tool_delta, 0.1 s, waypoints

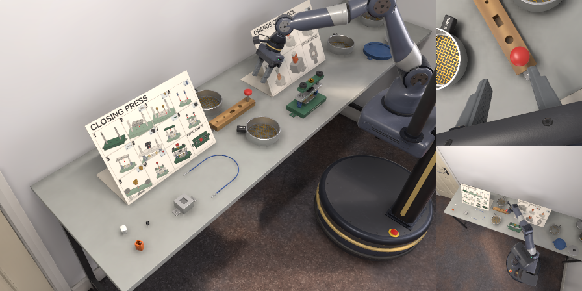R 170 911 1309, -37 90 -22, -51 0 86, 48. Base. Camera 1060, 0 71 71, 100 0 0

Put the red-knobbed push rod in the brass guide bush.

R517516529499501499500 B500500500
